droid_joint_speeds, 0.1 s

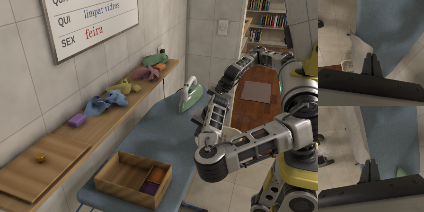R joints 67 64 -79 137 -123 71 -14, 377 -165 996, 40 22 -89, 92 -5 39, 2. L joints 70 36 -82 127 -127 81 -7, 390 39 996, 37 -26 -89, 92 -6 39, 2. Torso joints 484. Base. Camera 236 941 1653, 30 -81 -50, -94 -33 -2

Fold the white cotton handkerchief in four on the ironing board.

[-0.08, -0.09, -0.02, -0.31, -0.13, -0.19, -0.16, 0.97, -0.06, -0.01, -0.03, -0.32, -0.07, -0.24, -0.24, 0.97, 0.000, 0.000, 0.000, 0.00]
